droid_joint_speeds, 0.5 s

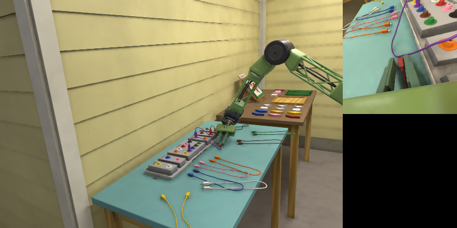R joints 8 52 97 67 69 33, 899 94 836, -1 86 -51, 100 1 1, 22. Torso joints 554. Base. Camera 361 1349 1400, 54 -80 -26, -84 -54 -8

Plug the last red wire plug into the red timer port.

[0.00, 0.02, -0.01, 0.00, 0.01, 0.00, 1.00, 0.000, 0.000, 0.000, 0.000]
